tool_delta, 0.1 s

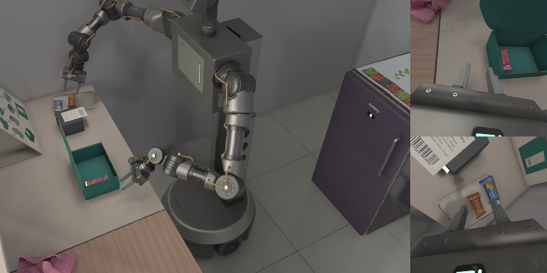R -649 1334 1732, -34 94 -9, -94 -34 -7, 52. L -298 1348 1126, -75 64 -17, -22 0 97, 36. Base. Camera 1457, 2 69 73, 100 -3 0

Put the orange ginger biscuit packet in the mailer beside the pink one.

R459511523507499490500 L500500500 B500500500
